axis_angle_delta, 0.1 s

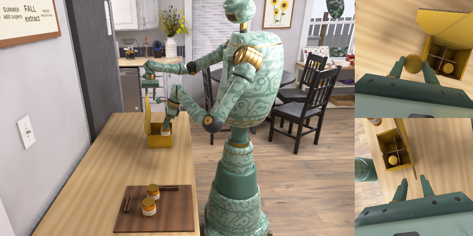R 558 -139 1093, -1 38 -93, 100 5 1, 34. L 429 138 1029, 36 5 -93, 15 -99 1, 47. Base. Camera 238 1349 1597, 9 -91 -39, -100 -9 -3

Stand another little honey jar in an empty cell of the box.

right position: 0.0 0.0 0.0
left position: 0.9 -5.0 0.1; rotation: -0.08 -0.17 -0.98 2.5; gripper: 3.4
